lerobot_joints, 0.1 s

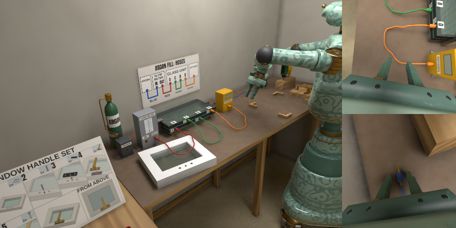R joints 83 23 -116 44 -131 95 -67, 574 -390 37, -8 -52 -85, -93 35 -13, 38. L joints 108 34 -120 115 -142 109 -69, 448 240 163, 22 45 -87, 91 -42 1, 38. Torso joints 402. Base. Camera -99 1620 749, 60 -68 -43, -77 -63 -9
{"right_j1.pos": 83.3, "right_j2.pos": 23.2, "right_j3.pos": -116.0, "right_j4.pos": 43.9, "right_j5.pos": -131.0, "right_j6.pos": 94.7, "right_j7.pos": -66.7, "right_grip.pos": 34, "left_j1.pos": 107.9, "left_j2.pos": 34.2, "left_j3.pos": -119.8, "left_j4.pos": 114.6, "left_j5.pos": -141.8, "left_j6.pos": 109.1, "left_j7.pos": -68.7, "left_grip.pos": 35, "t1.pos": 402.3, "forward.pos": 0.0, "left.pos": 0.0, "turn_left.pos": 0.0}

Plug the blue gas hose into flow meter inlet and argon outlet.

{"right_j1.pos": 80.8, "right_j2.pos": 21.4, "right_j3.pos": -115.3, "right_j4.pos": 39.9, "right_j5.pos": -130.6, "right_j6.pos": 92.5, "right_j7.pos": -66.9, "right_grip.pos": 34, "left_j1.pos": 107.9, "left_j2.pos": 34.2, "left_j3.pos": -119.8, "left_j4.pos": 114.6, "left_j5.pos": -141.8, "left_j6.pos": 109.1, "left_j7.pos": -68.7, "left_grip.pos": 35, "t1.pos": 402.4, "forward.pos": 0.0, "left.pos": -0.2, "turn_left.pos": 0.0}
